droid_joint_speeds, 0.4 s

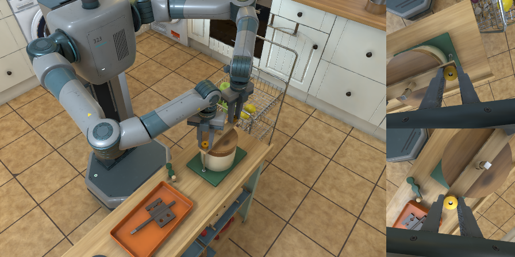R joints 80 15 -78 88 80 -99 134, 628 -11 209, 0 0 -100, 88 47 0, 29. L joints 97 34 -102 97 -86 80 -133, 632 176 208, 1 0 -100, 25 97 0, 27. Torso joints 727. Base. Camera 1048 -582 1090, -43 51 -75, 77 64 0

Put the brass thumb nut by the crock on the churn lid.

[-0.01, 0.00, 0.04, 0.01, -0.01, -0.04, 0.50, 0.70, 0.02, 0.00, -0.02, -0.01, 0.04, -0.01, -0.56, 0.69, -0.002, 0.000, 0.000, 0.000]
